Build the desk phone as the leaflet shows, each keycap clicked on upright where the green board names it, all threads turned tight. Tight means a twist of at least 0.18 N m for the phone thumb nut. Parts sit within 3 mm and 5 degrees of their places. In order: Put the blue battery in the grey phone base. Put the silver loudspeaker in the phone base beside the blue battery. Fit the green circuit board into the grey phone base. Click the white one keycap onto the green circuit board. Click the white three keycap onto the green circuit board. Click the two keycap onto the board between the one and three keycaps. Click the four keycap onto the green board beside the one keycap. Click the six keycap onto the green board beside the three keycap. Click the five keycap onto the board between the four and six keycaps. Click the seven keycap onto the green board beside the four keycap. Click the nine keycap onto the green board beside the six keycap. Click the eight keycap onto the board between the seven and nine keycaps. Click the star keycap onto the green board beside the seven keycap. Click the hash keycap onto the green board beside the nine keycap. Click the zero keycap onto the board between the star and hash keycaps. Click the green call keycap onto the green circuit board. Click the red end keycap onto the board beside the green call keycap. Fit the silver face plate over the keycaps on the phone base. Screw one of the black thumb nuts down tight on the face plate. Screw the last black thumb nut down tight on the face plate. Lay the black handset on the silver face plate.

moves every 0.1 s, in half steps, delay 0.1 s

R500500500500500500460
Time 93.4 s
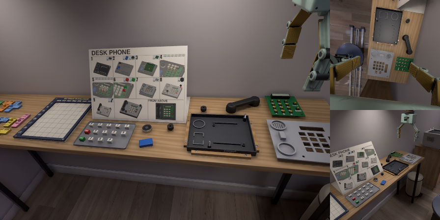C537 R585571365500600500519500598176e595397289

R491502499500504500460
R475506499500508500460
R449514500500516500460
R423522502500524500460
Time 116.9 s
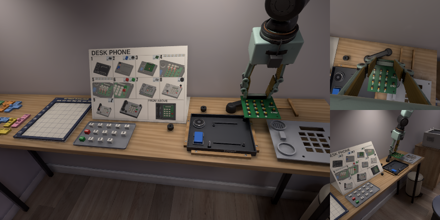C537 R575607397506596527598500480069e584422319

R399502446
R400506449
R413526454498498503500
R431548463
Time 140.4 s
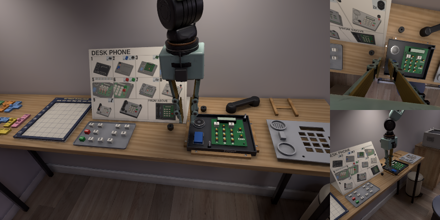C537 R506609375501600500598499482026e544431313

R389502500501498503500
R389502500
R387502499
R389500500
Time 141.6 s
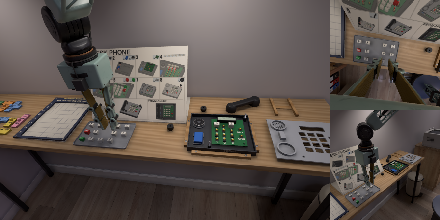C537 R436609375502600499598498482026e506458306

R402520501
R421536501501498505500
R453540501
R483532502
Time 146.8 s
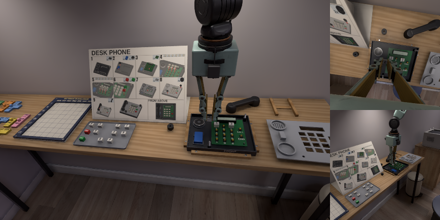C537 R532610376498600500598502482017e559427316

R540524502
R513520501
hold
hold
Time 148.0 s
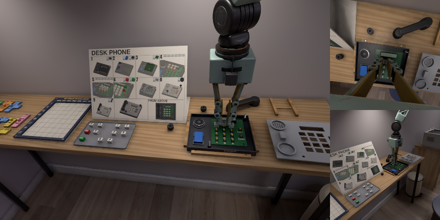C537 R542617377500600500598500481017e563431321

R500502500
hold
hold
R500500500500500500510
R500500500500500500505
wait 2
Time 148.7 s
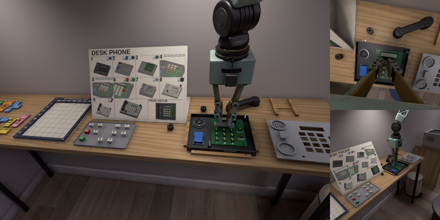C537 R542618376500600500598500481017e563431321

hold
hold
R501498498
R499492497
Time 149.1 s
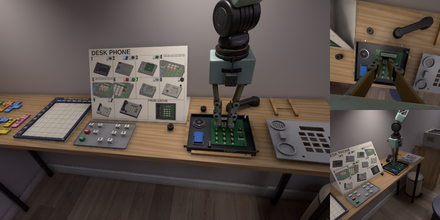C537 R542618376500600500598500481022e563431321

R499490497500500500478
R499494497
hold
hold
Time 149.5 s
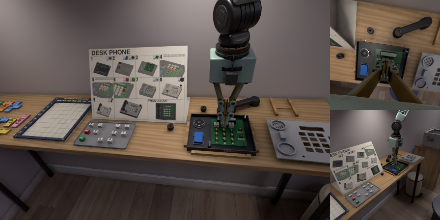C537 R542616376500600500598500481000e563430320

R500504500
R500512500
R500518500
R500518500
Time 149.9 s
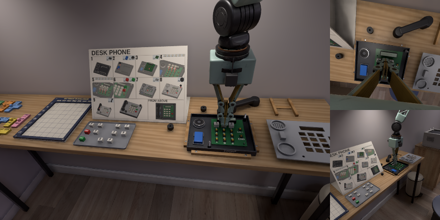C537 R542618376500600500598500481000e563430321

R500514500
hold
hold
R500498500
R496480500
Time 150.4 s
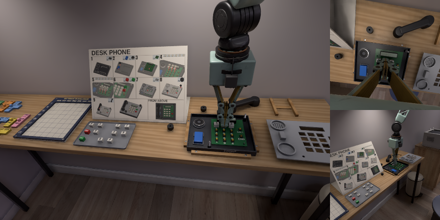C537 R542618376500600500598500481000e563431322

R473458498
R444446497500500500526
R414462497
R399486495
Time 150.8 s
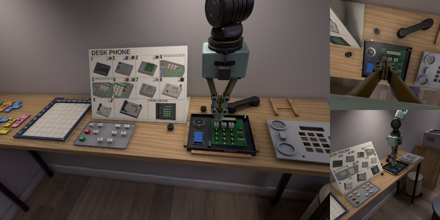C537 R534610375500600501598500481004e561427317

R390502494500502500500
R388502493
R387500495
R390502494
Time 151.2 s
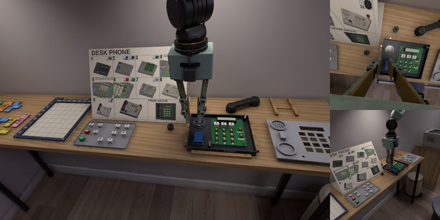C537 R512609374502600500598499480026e547430313

R390502494
R390500494500502504500
R390500494
R390502494
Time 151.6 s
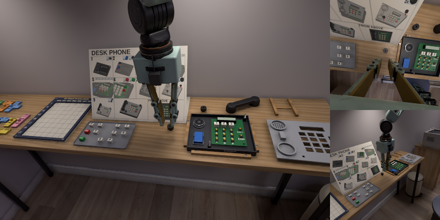C537 R489609373502600500598498479026e534435310

R387502495
R390500494
R390502494501502503500
R392502495
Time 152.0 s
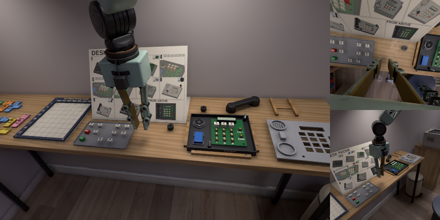C537 R465609372502600500598498479026e522443307

R392502495
R395504494
R406522494
R426542496
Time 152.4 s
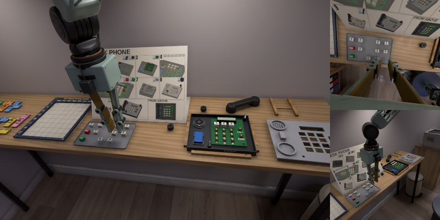C537 R443610370502600500598498478026e509452305

R459544499
R486532501
R499516502
hold
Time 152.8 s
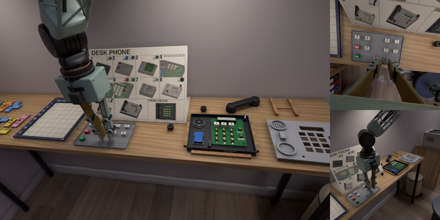C537 R435618370502600500598498478026e502462305

R502500501
hold
hold
hold
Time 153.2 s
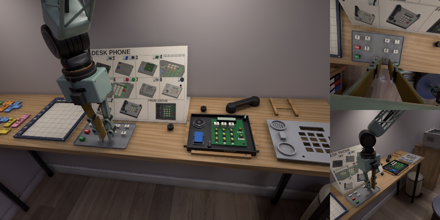C537 R435618370500600500598500478026e503462305

R502510501
R501518503
R501524503
R500520500
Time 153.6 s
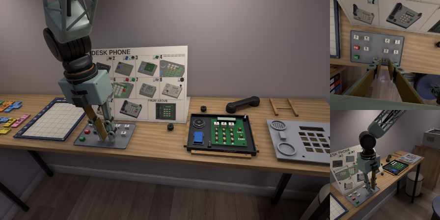C537 R435621371500600500598500478026e502463306

R500516500
R500512500
R500506500
hold
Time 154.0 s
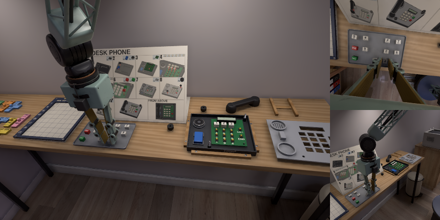C537 R436624371500600500598500478026e502465307

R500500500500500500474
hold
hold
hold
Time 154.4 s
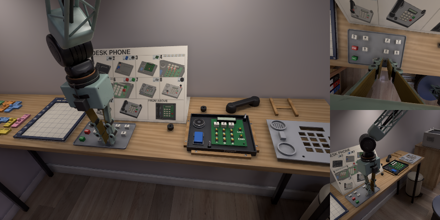C537 R436624371500600500598500478017e502465307

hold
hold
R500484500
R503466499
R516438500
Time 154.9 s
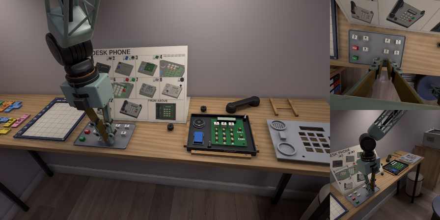C537 R435622371500600500598500478017e502465306

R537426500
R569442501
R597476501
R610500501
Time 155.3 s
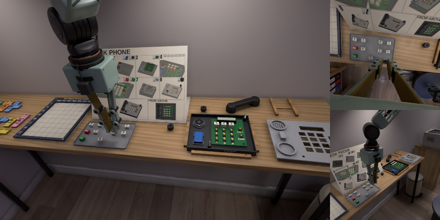C537 R446610371499600501598501479018e509452304

R613500501497498498500
R613498501
R613500501
R613500501
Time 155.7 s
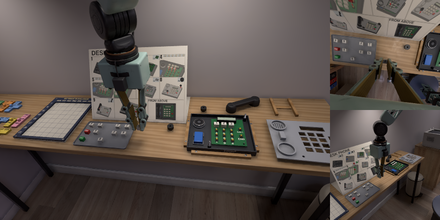C537 R469610371498600500598502479017e522442306

R612500502
R613500501500498496500
R612500502
R613500501
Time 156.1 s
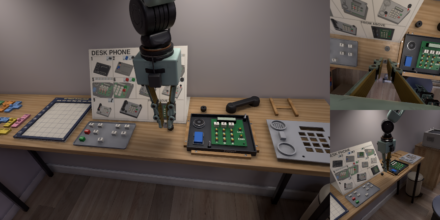C537 R493610371498600501598502480017e534434309

R612500502
R613500501498498496500
R612502502
R609504503
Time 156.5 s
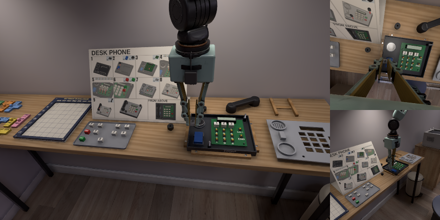C537 R516610371499600500598501481017e548428312

R601510501
R569520501
R535526499
R511520502
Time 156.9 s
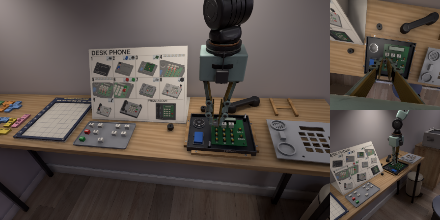C537 R534612371498600500598502481017e559426315

hold
hold
hold
R500514500
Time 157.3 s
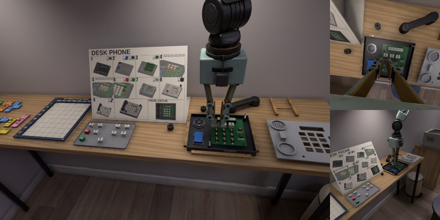C537 R535614371500600500598500481017e559428317

R500524500
R500524500
R500512500
R500510500
